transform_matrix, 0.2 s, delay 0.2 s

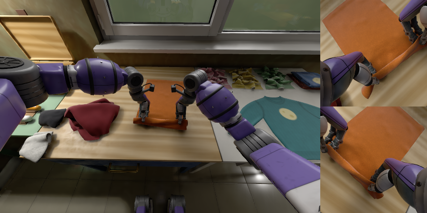R 436 -96 819, -67 7 -74, 74 8 -66, 4, tips 16 33 126, 22 50 126, 4 52 126, -13 47 122. L 450 81 818, -67 5 -74, -72 21 67, 4, tips 16 -33 126, 22 -52 126, 4 -51 125, -12 -47 122. Base. Head 0 53. Camera 165 0 1293, 61 0 -79, 0 -100 0
right matrix: -0.013 0.744 -0.668 0.436 0.994 0.082 0.072 -0.096 0.108 -0.663 -0.741 0.819; gripper: 0.004; thumb: 0.016 0.033 0.126; index: 0.022 0.050 0.126; middle: 0.004 0.052 0.126; ring: -0.013 0.047 0.122
left matrix: -0.189 -0.715 -0.673 0.450 -0.976 0.211 0.049 0.081 0.107 0.666 -0.738 0.818; gripper: 0.004; thumb: 0.016 -0.033 0.126; index: 0.022 -0.052 0.126; middle: 0.004 -0.051 0.125; ring: -0.012 -0.047 0.122
base: 0.000 0.000 0.000
head: 0.000 0.919

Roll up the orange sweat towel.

right matrix: -0.015 0.685 -0.729 0.443 0.994 0.090 0.063 -0.097 0.109 -0.723 -0.682 0.816; gripper: 0.000; thumb: 0.017 0.051 0.120; index: 0.020 0.042 0.122; middle: 0.004 0.047 0.124; ring: -0.013 0.048 0.122
left matrix: -0.192 -0.652 -0.734 0.457 -0.976 0.209 0.069 0.081 0.108 0.729 -0.676 0.814; gripper: 0.000; thumb: 0.016 -0.053 0.120; index: 0.020 -0.044 0.123; middle: 0.004 -0.048 0.124; ring: -0.012 -0.047 0.121
